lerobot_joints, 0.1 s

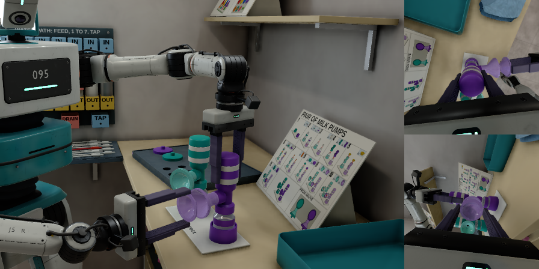R joints 49 36 -79 85 5 26 -39, 533 46 124, 33 94 0, 0 0 -100, 69. L joints 97 25 -93 65 96 -92 21, 577 172 175, 0 0 -100, -33 -94 0, 60. Torso joints 378. Base. Camera 999 -733 529, -46 85 -25, 87 49 3
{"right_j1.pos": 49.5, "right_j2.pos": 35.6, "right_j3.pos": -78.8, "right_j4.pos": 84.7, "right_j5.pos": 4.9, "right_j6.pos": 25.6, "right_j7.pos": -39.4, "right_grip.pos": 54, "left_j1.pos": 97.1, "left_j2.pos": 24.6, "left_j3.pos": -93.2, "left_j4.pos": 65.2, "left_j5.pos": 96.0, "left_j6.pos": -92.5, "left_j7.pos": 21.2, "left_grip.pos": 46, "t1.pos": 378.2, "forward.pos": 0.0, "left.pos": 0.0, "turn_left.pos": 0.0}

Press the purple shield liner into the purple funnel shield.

{"right_j1.pos": 49.9, "right_j2.pos": 34.2, "right_j3.pos": -79.0, "right_j4.pos": 83.5, "right_j5.pos": 4.7, "right_j6.pos": 25.3, "right_j7.pos": -39.1, "right_grip.pos": 47, "left_j1.pos": 96.1, "left_j2.pos": 24.7, "left_j3.pos": -93.6, "left_j4.pos": 65.3, "left_j5.pos": 95.6, "left_j6.pos": -91.4, "left_j7.pos": 21.1, "left_grip.pos": 36, "t1.pos": 377.3, "forward.pos": 0.0, "left.pos": -0.1, "turn_left.pos": 0.0}
